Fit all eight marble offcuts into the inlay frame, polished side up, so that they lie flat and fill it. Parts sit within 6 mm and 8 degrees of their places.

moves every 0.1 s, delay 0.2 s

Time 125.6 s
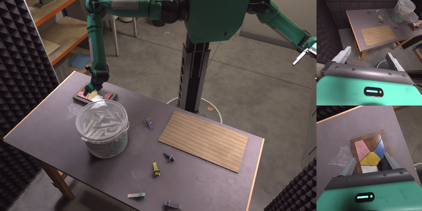C549 R395766509452582530555501584100e414666568 L670695466435563456440494580110e720721559

R540465521
R546480524
R545491524e502498511
R540497522e501500506
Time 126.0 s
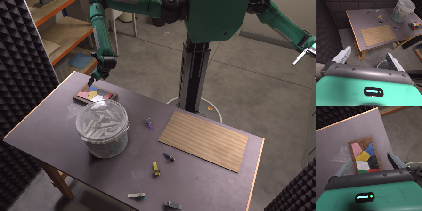C549 R410751517452582530555501584110e415661579 L671695466435563456440494580110e720721559

R534500519e500500503
R530500517
R523500513
R518500510
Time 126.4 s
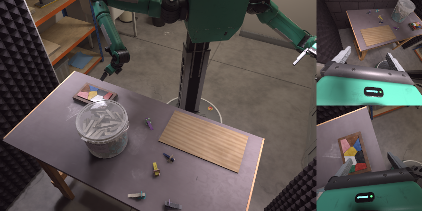C549 R426750525452582530555501584110e415661581 L670695466435563456440494580110e720721559

R512500507
R507499505
R503499503500500500500
hold
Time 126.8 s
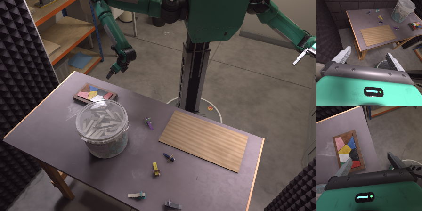C549 R431750527452582530555501584110e415661581 L671695466435563456440494580110e720721559

R501500501
hold
hold
hold
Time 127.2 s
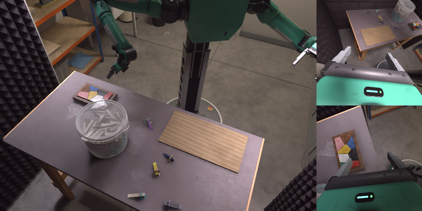C549 R431751528452582530555501584110e415661581 L671695466435563456440494580110e720721559

hold
hold
hold
hold
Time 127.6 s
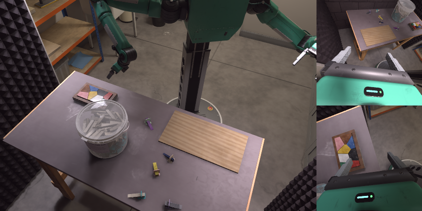C549 R431751528452582530555501584110e415661581 L671695466435563456440494580110e720721559

hold
hold
hold
